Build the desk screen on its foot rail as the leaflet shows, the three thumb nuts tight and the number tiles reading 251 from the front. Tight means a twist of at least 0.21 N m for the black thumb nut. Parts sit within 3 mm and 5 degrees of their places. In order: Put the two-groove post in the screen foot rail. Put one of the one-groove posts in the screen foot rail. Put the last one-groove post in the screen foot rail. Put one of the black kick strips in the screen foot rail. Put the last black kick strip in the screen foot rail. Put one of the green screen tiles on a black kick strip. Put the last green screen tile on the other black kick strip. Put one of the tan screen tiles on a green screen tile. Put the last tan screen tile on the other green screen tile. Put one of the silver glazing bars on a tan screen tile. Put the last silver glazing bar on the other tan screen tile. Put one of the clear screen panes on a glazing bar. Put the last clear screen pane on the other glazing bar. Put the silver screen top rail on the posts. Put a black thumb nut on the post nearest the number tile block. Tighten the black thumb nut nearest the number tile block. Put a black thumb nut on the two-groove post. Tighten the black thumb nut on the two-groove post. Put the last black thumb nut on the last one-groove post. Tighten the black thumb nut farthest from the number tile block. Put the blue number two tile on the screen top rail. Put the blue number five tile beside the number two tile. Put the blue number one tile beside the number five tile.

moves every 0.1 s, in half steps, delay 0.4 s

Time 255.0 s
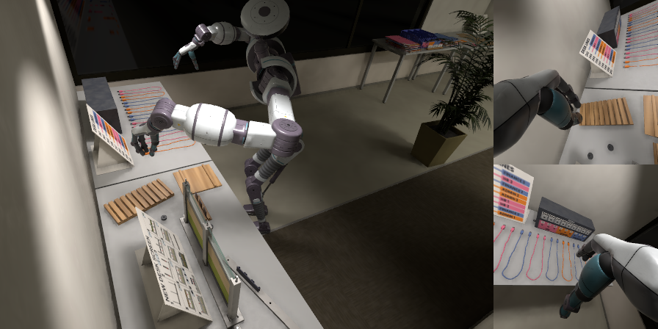C539 R413696752500600501400500495119t521486652i530630654m506630654e526659828 L411691500499600501593501463012t521458654i530426655m506426654e545652483

hold
R500500500e503478501 L500500500e500490500
Re503472501 Le500488500
R500500500e504456501 Le502484499
Re504440501 Le502484499
Re503422501 L500502500
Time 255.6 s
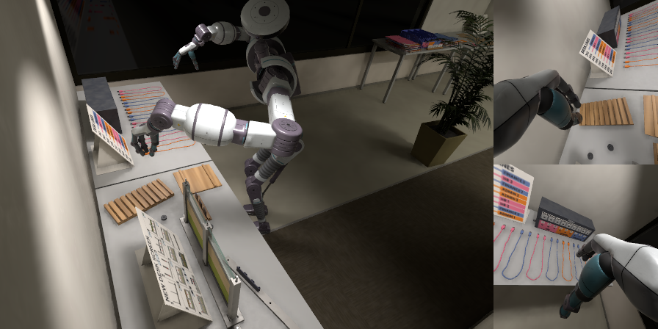C539 R413696752500600501400500495119t521486652i530630654m506630654e526657828 L411691500499600501593501463012t521458654i530426655m506426654e546651483

Re503412497
R500504500e500418494
Re499434496 Le500484500
Re498448494 Le500480500
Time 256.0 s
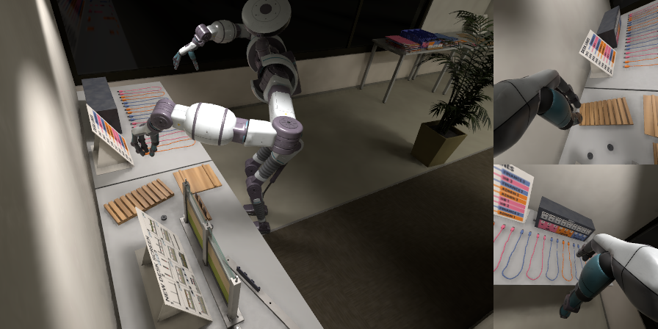C539 R413696752500600501400500495119t521486652i530630654m506630654e527644828 L411691500499600501593501463012t521458654i530426655m506426654e546647483

Re498442494 Le503468501
Re494438494 Le500470500
Re494446494 Le501472502
R500500500e494448494 Le501472502
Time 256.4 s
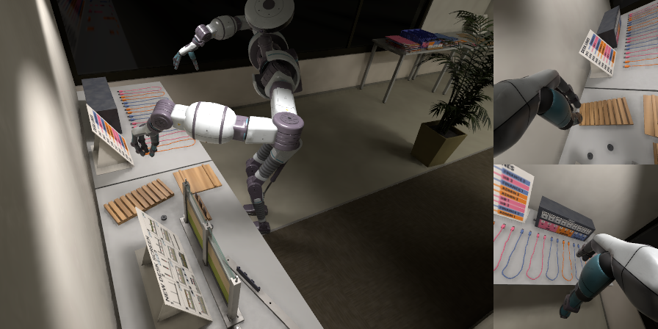C539 R413697752500600501400500496119t521486652i530630654m506630654e527630827 L411692500499600501593501463012t521458654i530426655m506426654e546643483

Re493450492 Le500472500
Re493452492 L501502502e498472501
Re493456492 Le499472503
Re493458492 Le499474503
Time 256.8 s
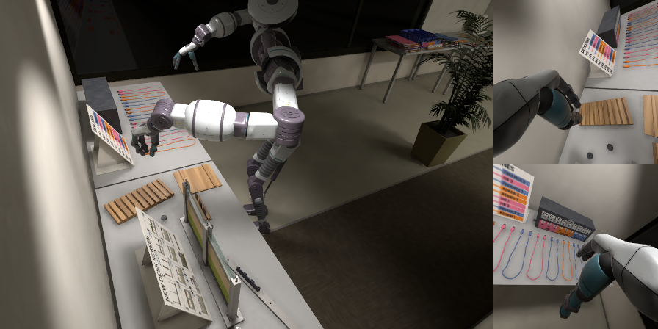C539 R413697752500600501400500496119t521486652i530630654m506630654e526620826 L411692500499600501593501463012t521458654i530426655m506426654e547638483

R503500501e493462492 Le499476503
Re493466492 L500500500e498478501
R500498500e495472493 L500498500e499480503
Re494476494 Le496482501
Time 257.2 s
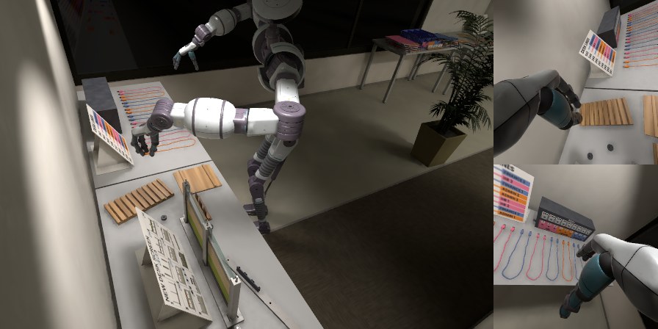C539 R413697752500600500400500496119t521486652i530630654m506630654e524608824 L411691500499600501593501463012t521458654i530426655m506426654e546631484

Re497480497 L500498500
hold
R500498500e499486496 Le501490502
Re499486496 L500498500
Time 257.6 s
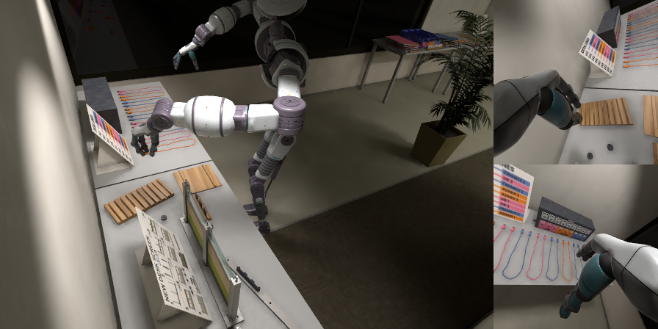C539 R413697752500600501400500496119t521486652i530630654m506630654e522602822 L411692500499600501593501463012t521458654i530426655m506426654e546627484

hold
hold
hold
hold
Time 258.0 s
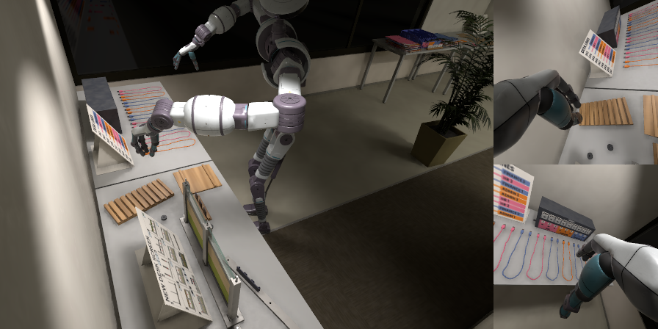C539 R413697752500600501400500496119t521486652i530630654m506630654e522598821 L411692500499600501593501462012t521458654i530426655m506426654e546625484

hold
hold
hold
R500498500 B500502502
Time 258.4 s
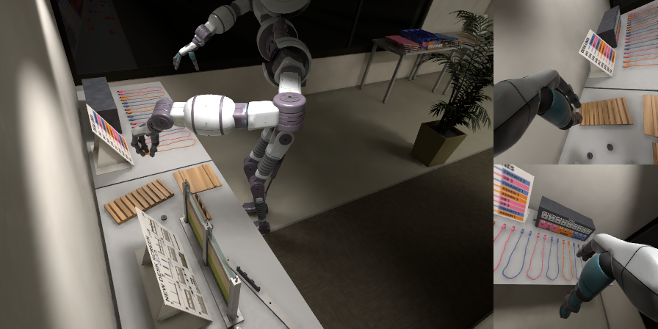C539 R413697752500600501400500496119t521486652i530630654m506630654e522598821 L411691500499600501593501463012t521458654i530426655m506426654e546625484

B500506505
B500509509
B500513513
B500516516
B500519519
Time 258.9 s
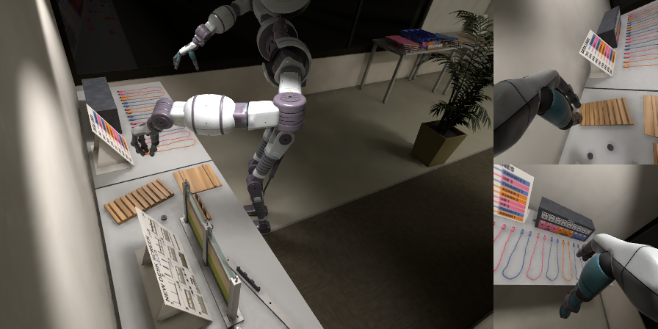C539 R412697751500600500400500495119t521486652i530630654m506630654e521598820 L411691499499600500593501463012t521458654i530426655m506426654e547625483

B501522522
B501525525
B500528528
B500531530
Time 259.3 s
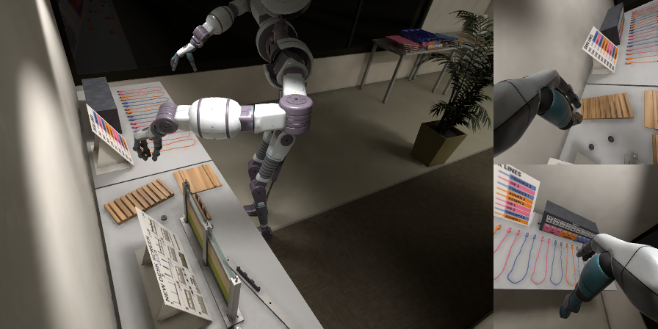C539 R409696740500600500400500492119t521486652i530630654m506630654e514598812 L418691488499600500594501466012t521458654i530426655m506426654e555625477

B500533533
B500535535
B500537537
B500539539
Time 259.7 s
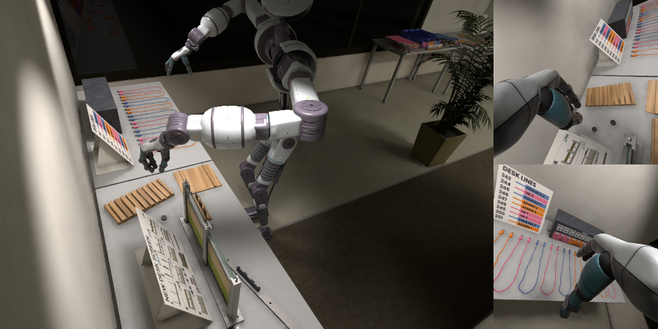C539 R404697719500600500401500485119t521486652i530630654m506630654e503598798 L430691469499600500596501473012t521458654i530426655m506426654e569625466

B500540540
B500541541
B500542542
B500543542
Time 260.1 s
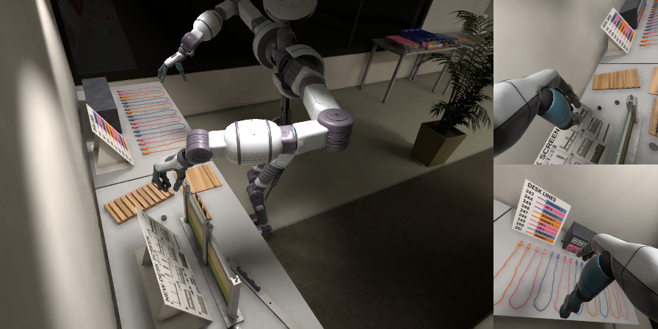C539 R399696689500600501403500475119t521486652i530630654m506630654e490598777 L450691443499600500598501483012t521458654i530426655m506426654e589625454

B500543543
B500543542
B499542542
B499541541
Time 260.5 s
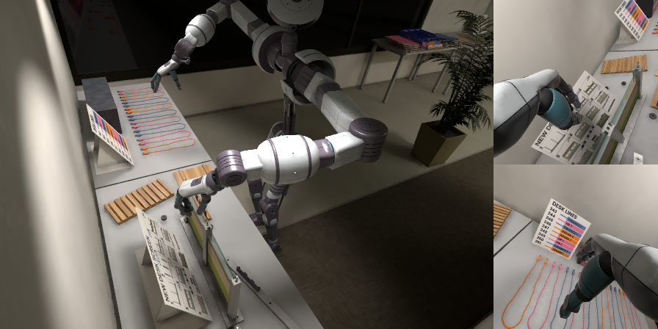C539 R398696654500600501407500464119t521486652i530630654m506630654e477598751 L477691415499600500600501494012t521458654i530426655m506426654e613625442

B500540541
B500540540
B500538538
B500536536
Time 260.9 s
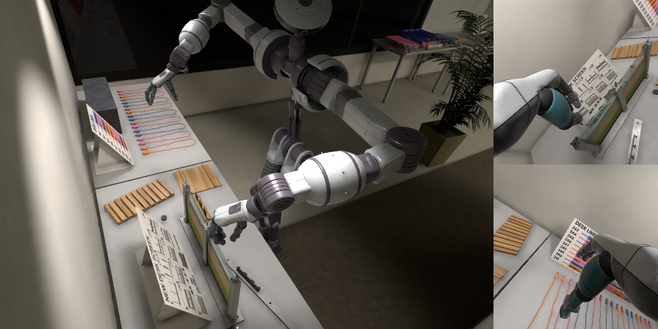C539 R400696618500600501412500453119t521486652i530630654m506630654e468598724 L507691390499600500600501506012t521458654i530426655m506426654e639625433

B500534533
B500532531
B500529529
B501526527
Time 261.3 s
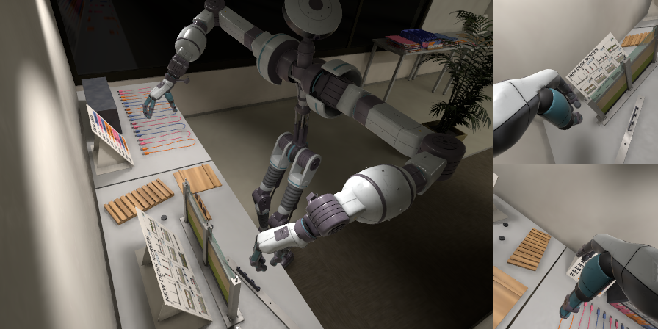C539 R406696586500600501417500444119t521486652i530630654m506630654e462598699 L538691370499600500599501517012t521458654i530426655m506426654e663625428

B501523523
B501520520
B500517517
B500514514
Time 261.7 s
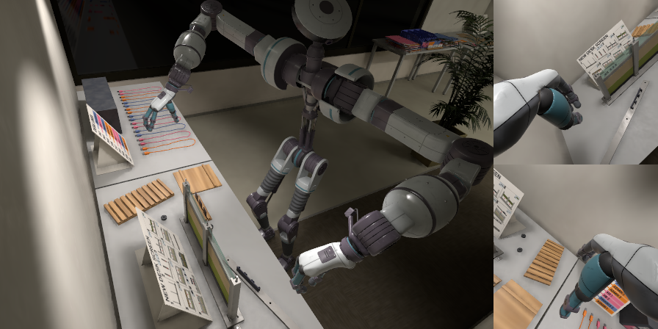C539 R414696561500600501422500437119t521486652i530630654m506630654e459598679 L563691357499600500597501525012t521458654i530426655m506426654e683625426

B500511510
B500507507
hold
hold
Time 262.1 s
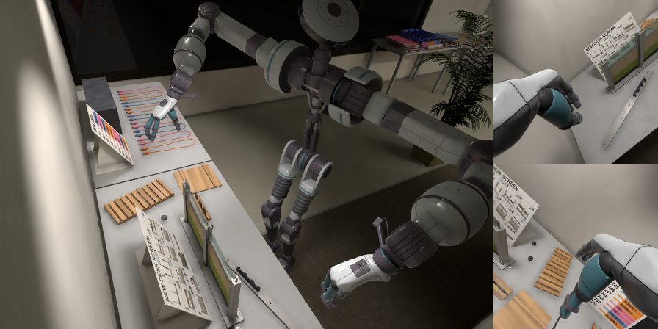C539 R419696545500600501426500433119t521486652i530630654m506630654e459598667 L579691350499600500595501531012t521458654i530426655m506426654e694625425

hold
hold
hold
hold
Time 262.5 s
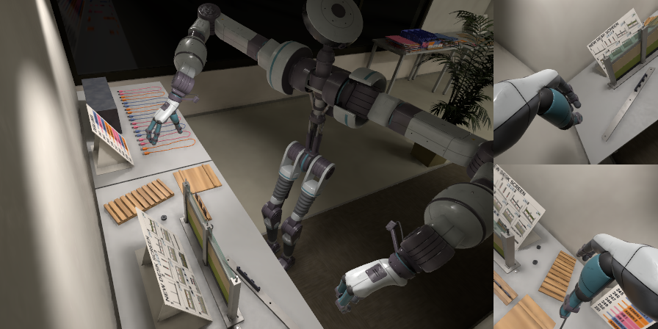C539 R422696540500600501427500431119t521486652i530630654m506630654e459598664 L585691348499600500595501532012t521458654i530426655m506426654e697625425

hold
E488501
E464503
E430506
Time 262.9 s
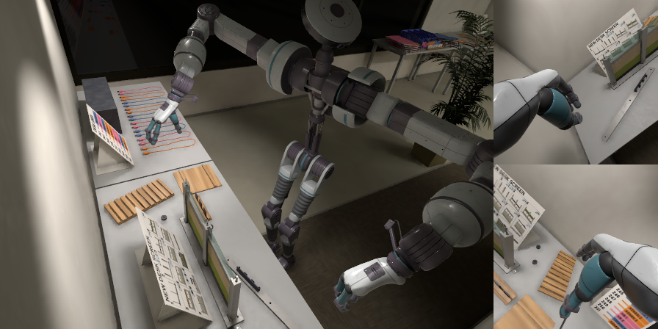C539 R421696541500600500427500431119t521486652i530630654m506630654e459598664 L584691349499600500595501532012t521458654i530426655m506426654e697625425

E396510
E368512
E349514
E343515
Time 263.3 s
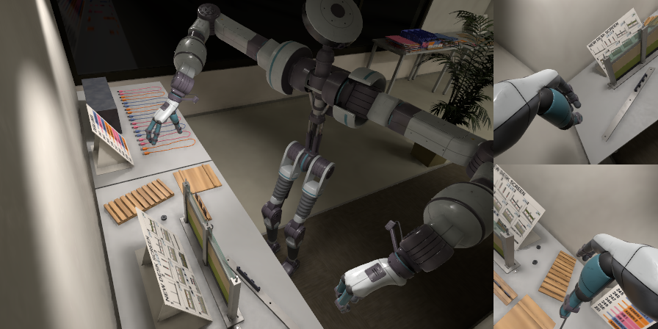C539 R421696541500600500427500431119t521486652i530630654m506630654e459598664 L585691349499600500595501532012t521458654i530426655m506426654e697625425

E350515
E370513
E400510
E437506
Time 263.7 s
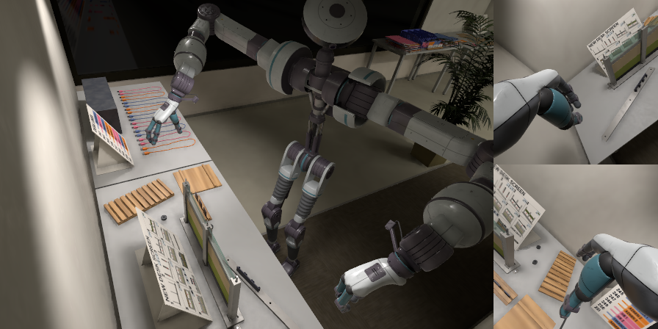C539 R421696541500600500427500431119t521486652i530630654m506630654e459598664 L585691349499600500595501532012t521458654i530426655m506426654e697625425

hold
hold
hold
hold
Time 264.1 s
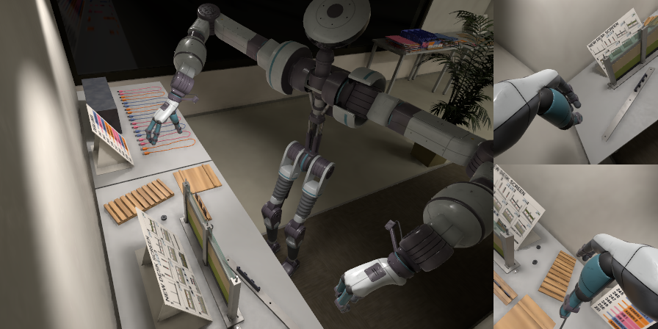C539 R421696541500600500427500431119t521486652i530630654m506630654e459598664 L585691349499600500595501532012t521458654i530426655m506426654e697625425

hold
hold
L482496543500498500500
L463490586500496500500
